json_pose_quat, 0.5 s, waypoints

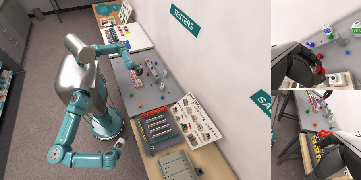R 280 -484 188, 0 0 -100, 51 86 0, 96, tips 15 -12 123, 21 106 124, 4 106 125. L 476 164 175, 1 0 -100, -75 -66 0, 20, tips 15 -28 124, 24 -62 125, 6 -64 125. Base. Camera 380 -660 1114, 3 56 -83, 100 -9 -2
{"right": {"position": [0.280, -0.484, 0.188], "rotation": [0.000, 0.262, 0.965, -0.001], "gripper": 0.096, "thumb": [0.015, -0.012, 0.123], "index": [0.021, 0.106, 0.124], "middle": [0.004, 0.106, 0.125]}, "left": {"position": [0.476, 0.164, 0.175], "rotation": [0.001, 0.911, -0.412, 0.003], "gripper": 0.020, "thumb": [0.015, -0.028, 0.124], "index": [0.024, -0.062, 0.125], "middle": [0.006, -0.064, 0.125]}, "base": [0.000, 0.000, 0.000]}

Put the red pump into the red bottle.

{"right": {"rotation": [0.000, 0.262, 0.965, 0.000]}, "left": {"position": [0.476, 0.164, 0.160], "gripper": 0.005, "thumb": [0.015, -0.039, 0.121], "index": [0.023, -0.058, 0.124], "middle": [0.006, -0.057, 0.123]}}
